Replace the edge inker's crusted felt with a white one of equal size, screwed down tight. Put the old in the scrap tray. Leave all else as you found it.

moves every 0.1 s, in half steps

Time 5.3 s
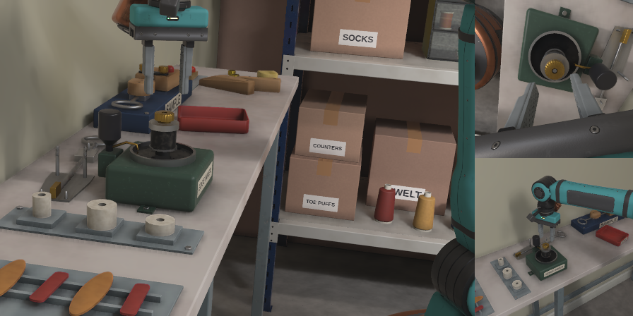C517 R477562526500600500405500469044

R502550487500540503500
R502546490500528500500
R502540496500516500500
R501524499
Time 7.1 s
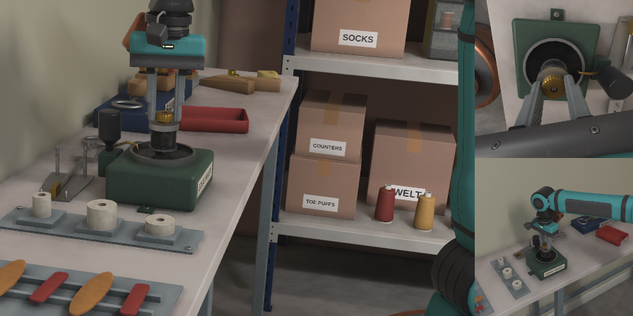C517 R477573524500600500401500483028

R501496501500380500500
R503496500500370500500
R503496500500366500500
R503496500500366500500
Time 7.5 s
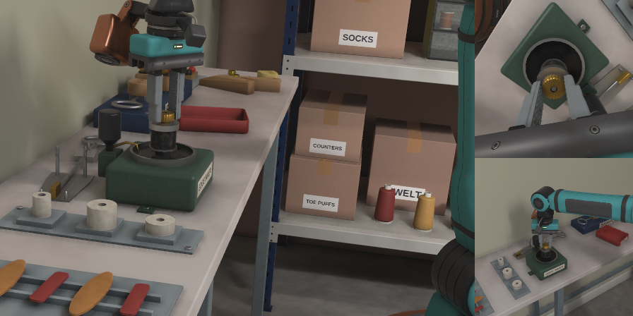C517 R477572524500600500430500429028

R503496500500368500500
R501496501500368500500
R501496501500368500500
R501496501500368500500
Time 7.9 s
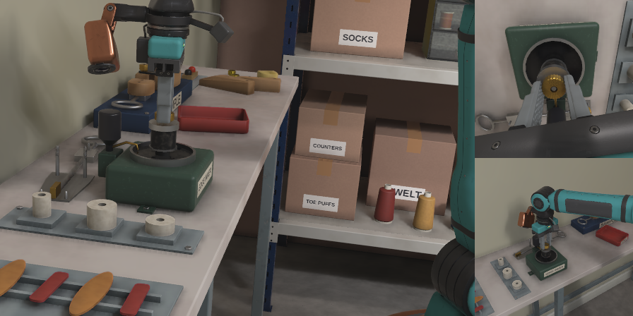C517 R477572524500600500511500401028

R503496500500368500500
R503496500500366500500
R503496500500366500500
R503496500500368500500
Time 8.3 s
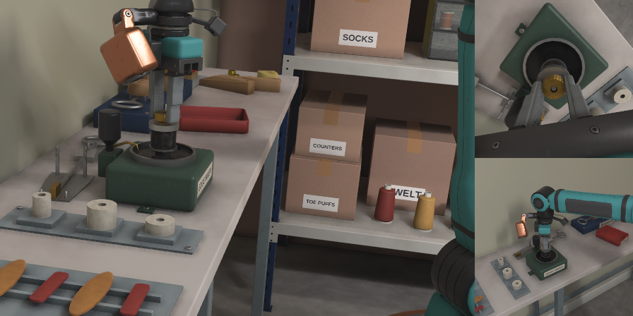C517 R477572524500600500578500437028

R503496500500368500500
R503496500500368500500
R503496500500368500500
R503496500500368500500
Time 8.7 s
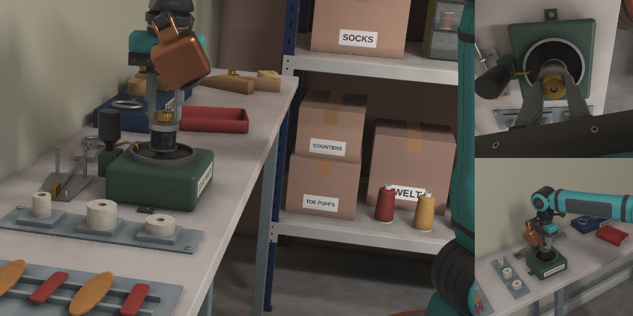C517 R477572524500600500600500510028

R503496500500368500500
R503496500500366500500
R503496500500366500500
R503496500500368500500
